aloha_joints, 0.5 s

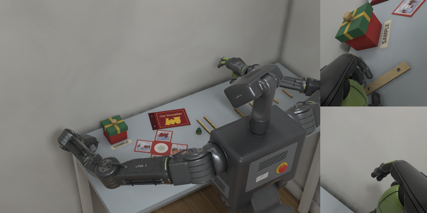R joints 57 67 -59 119 19 -53 59, 568 -291 992, 56 -8 -82, 83 12 55, 78, tips 15 0 125, 24 93 126, 7 94 125, -10 40 66, -22 39 60. L joints 61 48 -59 45 107 -67 -73, 577 402 798, 2 -2 -100, -56 83 -3, 18, tips 17 -24 106, 17 -70 108, 6 -43 74, -10 -40 66, -21 -39 60. Torso joints 380. Base. Camera -788 829 2250, 67 -38 -64, -50 -87 0
[1.059, 0.841, -1.023, 0.783, 1.874, -1.176, -1.281, 0.19, 0.017, -0.024, 0.106, 0.017, -0.070, 0.108, 0.006, -0.043, 0.074, -0.010, -0.040, 0.066, -0.021, -0.039, 0.060, 0.999, 1.178, -1.032, 2.078, 0.328, -0.921, 1.022, 0.82, 0.015, 0.000, 0.125, 0.024, 0.093, 0.126, 0.007, 0.094, 0.125, -0.010, 0.040, 0.066, -0.022, 0.039, 0.060, 0.380, 0.000, 0.000, 0.000]

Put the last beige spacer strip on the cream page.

[1.058, 0.830, -1.019, 0.762, 1.873, -1.177, -1.294, 0.19, 0.017, -0.024, 0.106, 0.017, -0.071, 0.108, 0.006, -0.044, 0.074, -0.010, -0.040, 0.065, -0.021, -0.039, 0.059, 0.999, 1.176, -1.032, 2.077, 0.328, -0.921, 1.021, 0.82, 0.015, 0.000, 0.125, 0.023, 0.093, 0.126, 0.006, 0.094, 0.125, -0.010, 0.040, 0.066, -0.021, 0.039, 0.060, 0.380, 0.000, 0.000, 0.000]
